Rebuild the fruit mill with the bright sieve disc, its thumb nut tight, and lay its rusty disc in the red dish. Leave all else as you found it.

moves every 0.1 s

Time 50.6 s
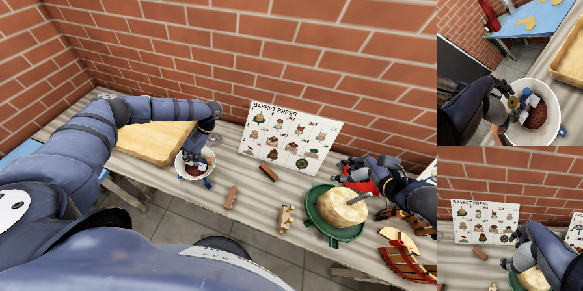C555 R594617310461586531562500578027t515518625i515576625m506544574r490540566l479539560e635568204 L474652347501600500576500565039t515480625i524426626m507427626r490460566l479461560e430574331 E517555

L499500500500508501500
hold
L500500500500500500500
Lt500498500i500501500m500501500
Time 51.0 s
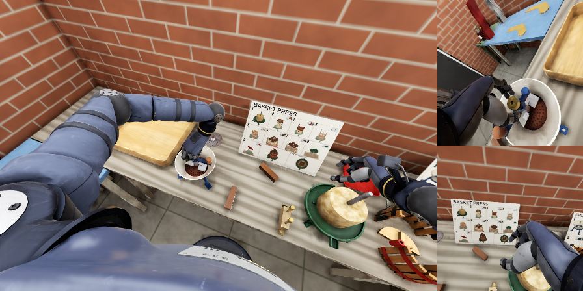C555 R594617310461587531562500578027t515518625i515576625m506544574r490540566l479539560e635567204 L474652347500600500580500560039t515480625i524426626m507427626r490460566l479461560e431573332 E517555

L500500500t500489500i500510500m500510500
L500501500t500494499i500503500m499503499
Lt502480495i499510498m499510497r500500498l500500498
L500501500t503469488i498515495m499514494r500500497l500500497
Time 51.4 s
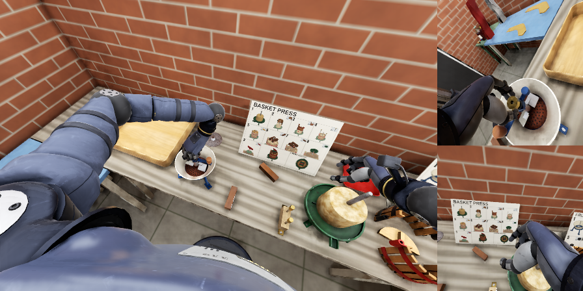C555 R594617310461586531562500578027t515518625i515576625m506544574r490540566l479539560e635567204 L474652347500600500580500560027t515473625i524431626m506432625r490460566l479461560e431573332 E517555

Lt505462482i497521493m499518492r500500497l501500497
Lr500500497l501499497
Lt505462482i497522493m500518492r500500497
Lr500500497l500500498
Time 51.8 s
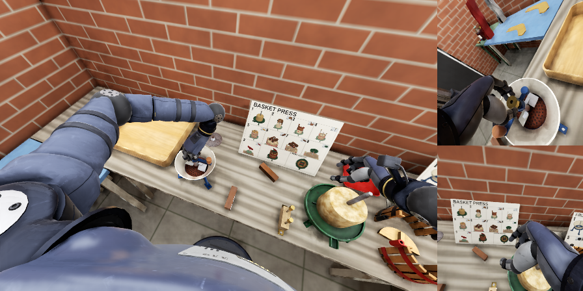C555 R594617310461586531562500578027t515518625i515576625m506544574r490540566l479539560e635567204 L474652347500600500580500560023t515470624i524432625m505434624r490460562l479460555e431573332 E517555

L499500499500490500500r500500497l500500498e498498500
L499500500500475500500
L499500500500462500500r500499497l500499498
L498500500500453500500
